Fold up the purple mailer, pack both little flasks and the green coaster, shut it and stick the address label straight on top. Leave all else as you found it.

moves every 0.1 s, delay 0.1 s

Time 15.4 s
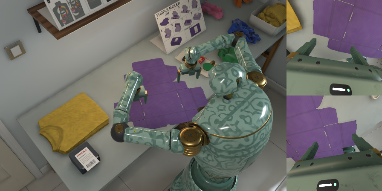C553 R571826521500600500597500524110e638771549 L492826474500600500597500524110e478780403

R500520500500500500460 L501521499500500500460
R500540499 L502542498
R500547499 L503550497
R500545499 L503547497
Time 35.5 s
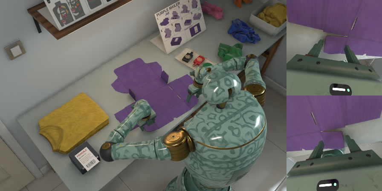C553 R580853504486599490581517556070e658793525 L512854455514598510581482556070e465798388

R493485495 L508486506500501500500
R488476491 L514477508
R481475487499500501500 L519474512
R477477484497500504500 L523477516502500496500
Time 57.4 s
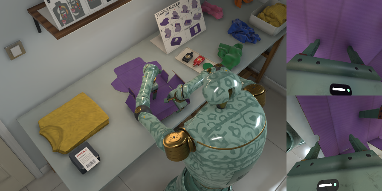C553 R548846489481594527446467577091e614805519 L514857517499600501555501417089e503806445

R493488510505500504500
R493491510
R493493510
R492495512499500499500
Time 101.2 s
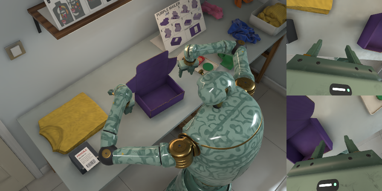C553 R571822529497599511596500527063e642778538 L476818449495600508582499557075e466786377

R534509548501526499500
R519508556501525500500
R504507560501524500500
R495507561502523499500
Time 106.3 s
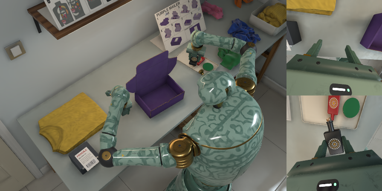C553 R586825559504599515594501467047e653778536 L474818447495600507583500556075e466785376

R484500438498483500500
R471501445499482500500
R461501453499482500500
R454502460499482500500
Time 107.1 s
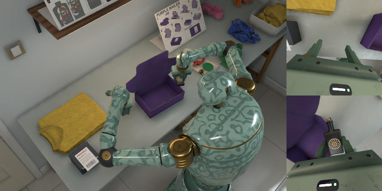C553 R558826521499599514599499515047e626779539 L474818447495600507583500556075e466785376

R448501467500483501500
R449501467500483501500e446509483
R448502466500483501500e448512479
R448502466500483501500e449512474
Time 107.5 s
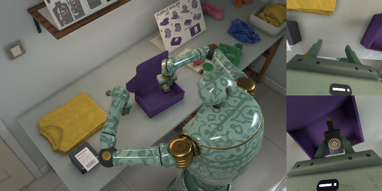C553 R533827505495599513591499542047e601781534 L474818447495600507583500556075e466785376

R452501469500484501500e455509473
R470500480499490502500
hold
R500500499500499501500
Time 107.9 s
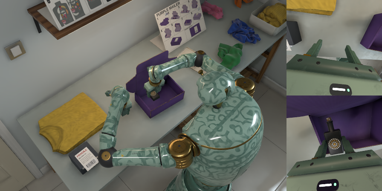C553 R517828495493599511582499557047e583784524 L474818447495600507583500556075e466785376

hold
R499502499
R498515500
R499529500
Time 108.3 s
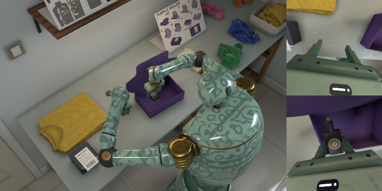C553 R516829495492599511581500558047e583785524 L474818447495600507583500556075e466785376

R499535499
R500535499
R500533499
R501532500e505526494
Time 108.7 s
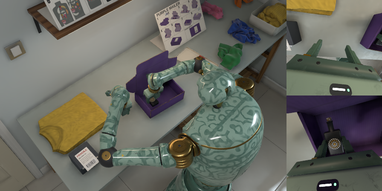C553 R516842495492599511582500558047e584795522 L474818447495600507583500556075e466785376

R501525500
R501516499
R500508499
R500503500
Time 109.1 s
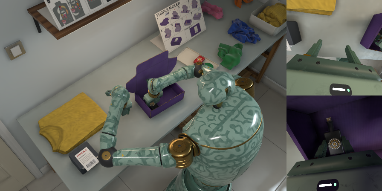C553 R516854495492599511582500558047e585803520 L474818447495600507583500556075e466785376

hold
R501499500
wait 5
R501499499
hold
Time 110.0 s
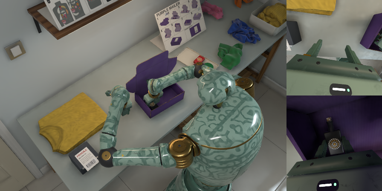C553 R516855495492599511582500558047e585804520 L474818447495600507583500556075e466785376

R501499500
hold
hold
R501500500500500500515
hold
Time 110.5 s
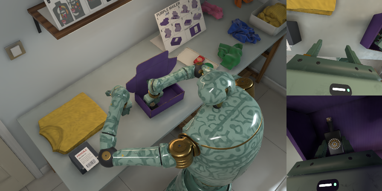C553 R516855495492599511582500558047e586804520 L474818447495600507583500556075e466785376

hold
R500499499
R500497499
R500493500
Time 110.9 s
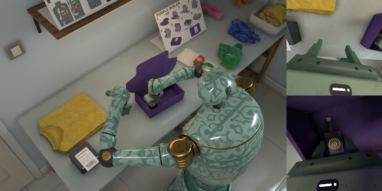C553 R516854495492599511582500558062e586804520 L474818447495600507583500556075e466785376

R501479500
R500457500
R504443503500501500500
R511440507500504500500
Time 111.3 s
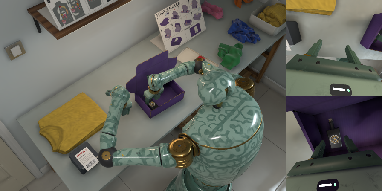C553 R516842495492599511582500558062e584797522 L474818447495600507583500556075e466785376

R524454515500509499500e516464517
R540474525500515499500e534477523
R550491531500519499500e547486525
R554498534500520499500e553490523
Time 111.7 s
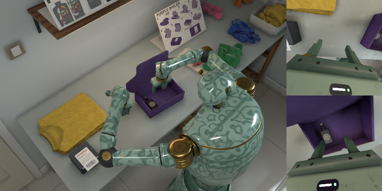C553 R529825503493599513590500544062e592782530 L474818447495600507583500556075e466785376

R556499534500521499500e557492519
R556500533499521499500e559493514
R555499534499521499500e560494509
R556500534500521499500e560495504
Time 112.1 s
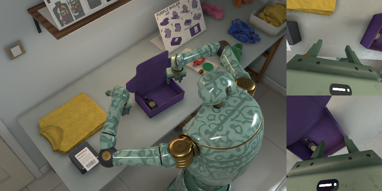C553 R549825516497599514598501518062e617779538 L474818447495600507583500556075e466785375

R555500533500521499500e560496499
R554500533500521499500e559497494
R552500536500521499500
R549501541500521499500
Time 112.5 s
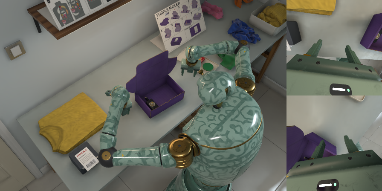C553 R576825532501599513599501484062e643777538 L474818447495600507583500556075e466786376

R539503549500520499500
R527506556501519499500
R518507560501518499500
R514507561501517499500
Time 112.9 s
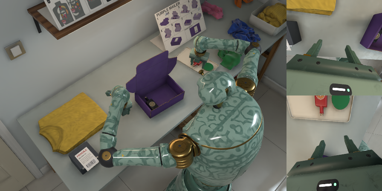C553 R590827554506599512590500456062e658777534 L474818447495600507583500556075e466786376

R513507561501517499500
R513507562501516500500
R510506548501513500500
R506503522
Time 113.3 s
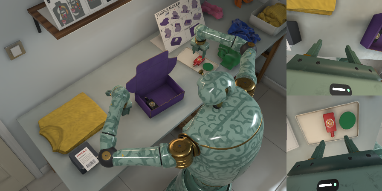C553 R596830580509599509576499435062e653778536 L474818447495600507583500556075e466786376

R502500505
hold
hold
hold
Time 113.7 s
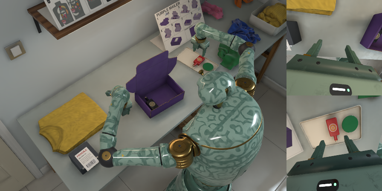C553 R596830583509599510574500433062e651779536 L474818447495600507583500556075e466785376

hold
R500500500
R499500501
hold
hold
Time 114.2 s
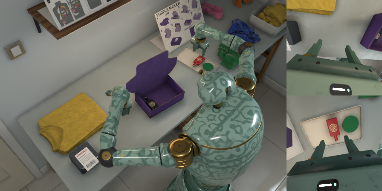C553 R596831584509599510574500433062e650779536 L474818447495600507583500556075e466786376

hold
R504514503500500500494
R507528507500499500500
R507533508
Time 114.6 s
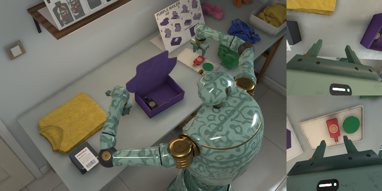C553 R597835585510599510574499433056e650780536 L474818447495600507583500556075e466785376

R506532507
R504529504
R502527502
R501522500501499500500
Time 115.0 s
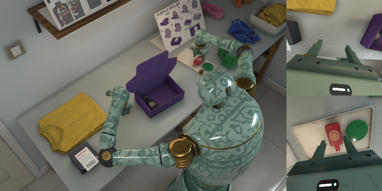C553 R599848587509599510575499434056e649785536 L474818447495600507583500556075e466786376

R501515499
R500507499
hold
hold
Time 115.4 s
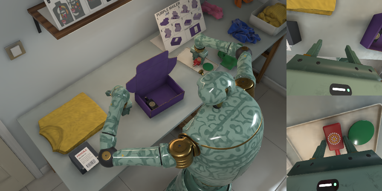C553 R599854587510599511575500434056e649788536 L474818447495600507583500556075e466786376

hold
hold
hold
R501499500
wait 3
R500499499500500500460
R500499499500500500460
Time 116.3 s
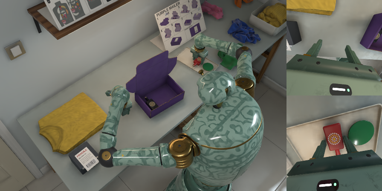C553 R599854588510599511575500434056e649788536 L474818447495600507583500556075e466786376

R500499500500500500460
R501499500500500500490
R500496499500500500490
R500491499500500500490
R500479500
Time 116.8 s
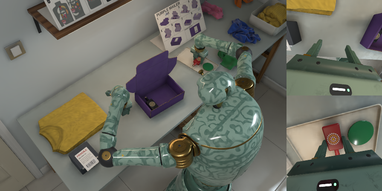C553 R599854587510599511575500434047e649787536 L474818447495600507583500556075e466786376

R500463500
R500453497500499500500
R498449490500497500500
R494456477499492500500
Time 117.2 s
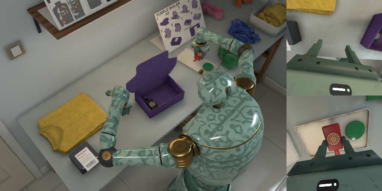C553 R599842587509599511576500435047e651783536 L474818448495600507583500556075e466785376

R490469459499486500500
R487482445499481500500
R486492438499479499500
R482498436499477499500
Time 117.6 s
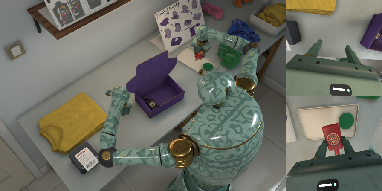C553 R595825571506599513587501451047e657778534 L474818447495600507583500556075e466786376

R478500438498476500500
R472501443498475500500
R463502448499473500500
R456502456499473500500
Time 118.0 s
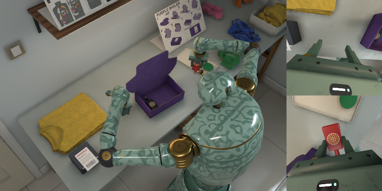C553 R585825545502599515599500484047e656778535 L474818447495600507583500556075e466786376

R451503463499474500500
R447503468499474500500
R446503471499474501500
R446503472500474501500
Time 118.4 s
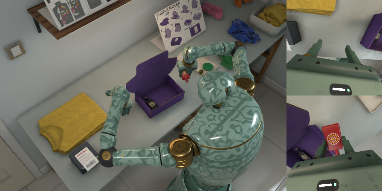C553 R564826529498599514597499524047e635780539 L474818447495600507583500556075e466785376

R446503472500474501500
R458502478500480501500
R479501489500490501500
R495499497
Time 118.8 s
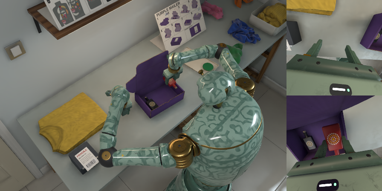C553 R543828518493599512583499556047e613783538 L474818447495600507583500556075e466785376

hold
hold
R493515499500497500500
R487530499500495500500
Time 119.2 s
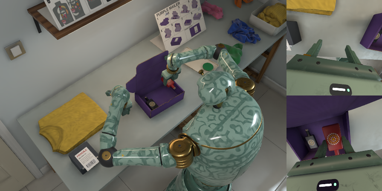C553 R542828517492599512581500558047e612784537 L474818447495600507583500556075e466786376

R489535499500496500500
R494535499500498501500
R499535499500499501500
R501534499
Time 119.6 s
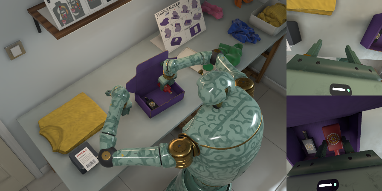C553 R537840517492599511578499562047e610794535 L474818447495600507583500556075e466786376

R501526499
R500517499e503514495
R500508500
R501503500
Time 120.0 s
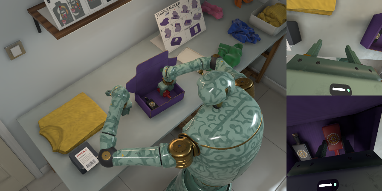C553 R537853517492599511578500563047e611801533 L474818447495600507583500556075e466785376

hold
R500500499
hold
hold
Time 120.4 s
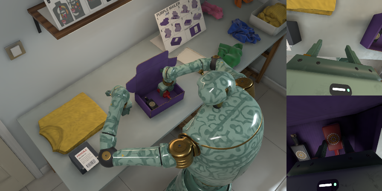C553 R537854517491599511578500562047e611802532 L474818447495600507583500556075e466785376

R501500499499500500512
hold
R500500500
hold
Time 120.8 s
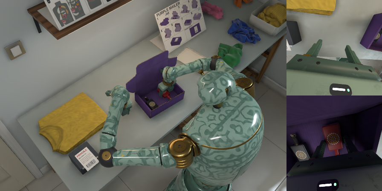C553 R537854517492599511578500562059e611802532 L474818447495600507583500556075e466785376

R500499500
R501495500
R501487500
R500465500
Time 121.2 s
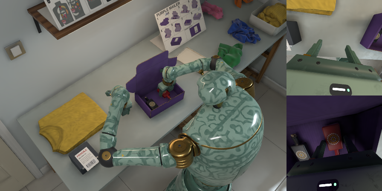C553 R537854517492599510578500562059e611802532 L474818447495600507583500556075e466785376

R502444501
R511439506500501499500
R523446513499503499500
R540467523498505499500e540477510
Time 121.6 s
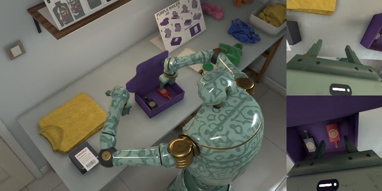C553 R539834518491599511578500562059e611789536 L474818447495600507583500556075e466785376

R554487530497507498500e556492507
R561497533497507497500e564498502
R562499534497507497500
R561500534497507498500
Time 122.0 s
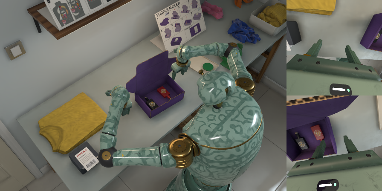C553 R560825530494599508583501555059e633783539 L474818448495600507583500556075e466786376

R561502535497507498500
R559504538498507498500
R556506540498507497500
R555507542498507497500
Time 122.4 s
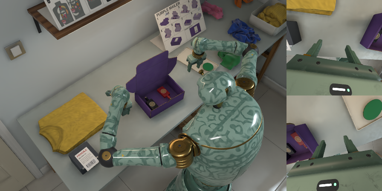C553 R585826545496600504588501547059e658780534 L474818447495600507583500556075e466786375

R553507542498506498500
R554507543498506499500
R551506540498506498500
R532503524
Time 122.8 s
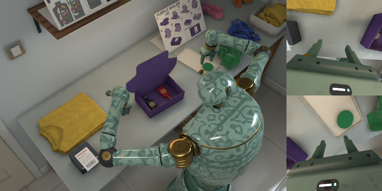C553 R608829564499600501593501538059e672778527 L474818447495600507583500556075e466786376

R510501508
hold
hold
hold
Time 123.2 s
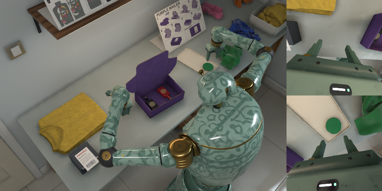C553 R616830570500600500594500535059e673777526 L474818447495600507583500556075e466785376

hold
R499515505500500500539
R497530509
R497536510
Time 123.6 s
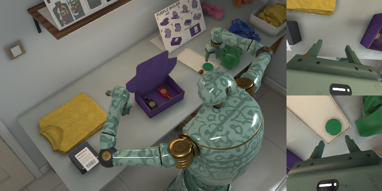C553 R616835571500600500594500535083e673778526 L474818447495600507583500556075e466785376

R498534508
R498531505
R499528502
R500523501
